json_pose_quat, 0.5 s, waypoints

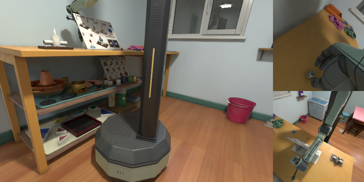R 618 -342 875, 2 6 -100, -39 -92 -6, 35, tips 19 29 149, 31 83 150, 8 84 150, -14 48 79. Base. Camera -214 868 836, 22 -92 -31, -97 -25 5
{"arm": {"position": [0.618, -0.342, 0.875], "rotation": [0.032, -0.980, 0.197, -0.003], "gripper": 0.035, "thumb": [0.019, 0.029, 0.149], "index": [0.031, 0.083, 0.150], "middle": [0.008, 0.084, 0.150], "ring": [-0.014, 0.048, 0.079]}, "base": [0.000, 0.000, 0.000]}

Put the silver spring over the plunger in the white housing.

{"arm": {"position": [0.619, -0.346, 0.843], "rotation": [0.031, -0.980, 0.197, -0.006], "thumb": [0.019, 0.029, 0.148], "index": [0.031, 0.084, 0.150], "middle": [0.009, 0.083, 0.150]}}
